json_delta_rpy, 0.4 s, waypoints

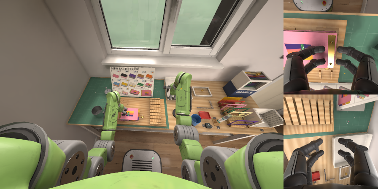R 574 -215 188, 25 4 -97, 97 -1 25, 39, tips 19 -28 147, 18 28 147, -18 28 147, -18 -28 147. L 446 208 52, 0 0 -100, 0 100 0, 27, tips 18 22 130, 18 -21 131, -18 -21 131, -18 21 131. Base. Head 2 55. Camera 106 3 834, 58 2 -82, 4 -100 0

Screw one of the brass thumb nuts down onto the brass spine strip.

{"right": {"position": {"x": -0.2, "y": 0.1, "z": 0.2}, "thumb": {"thumb_x": 0.0, "thumb_y": -0.1, "thumb_z": 0.0}, "index": {"index_x": 0.0, "index_y": 0.1, "index_z": 0.0}, "middle": {"middle_x": 0.0, "middle_y": -0.5, "middle_z": 0.2}, "ring": {"ring_x": 0.0, "ring_y": 0.5, "ring_z": 0.2}}, "left": {"position": {"x": 0.6, "y": 0.1, "z": 29.9}, "grip": 0.22, "thumb": {"thumb_x": 0.0, "thumb_y": 0.4, "thumb_z": 0.0}, "index": {"index_x": 0.0, "index_y": -1.2, "index_z": 0.0}, "middle": {"middle_x": 0.0, "middle_y": -0.2, "middle_z": -0.1}, "ring": {"ring_x": 0.0, "ring_y": 0.9, "ring_z": 0.0}}, "base": {"forward": 0.0, "left": 0.1, "turn_left": 0.0}}
